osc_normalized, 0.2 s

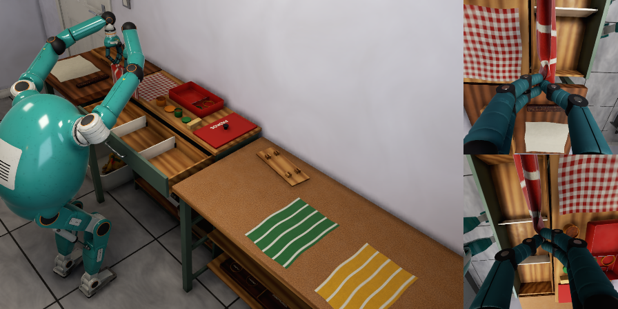R 582 35 1060, 1 3 -100, 97 -24 1, 0, tips 0 -5 146, 12 7 148, -12 8 146. L 615 203 1059, 0 -4 -100, -98 22 0, 0, tips 0 7 146, 12 -5 147, -12 -6 147. Base. Camera -809 -1476 2082, 67 42 -61, 56 -83 5

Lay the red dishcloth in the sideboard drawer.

[0.000, 0.000, 0.000, 0.000, 0.000, 0.000, 1.00, 0.000, 0.000, 0.000, 0.000, 0.000, 0.000, 0.000, 0.000, 0.000, 0.000, 0.000, 0.000, 0.000, 0.000, 0.000, 1.00, 0.000, 0.000, 0.000, 0.000, 0.000, 0.000, 0.000, 0.000, 0.000, -0.006, 0.065, 0.027]
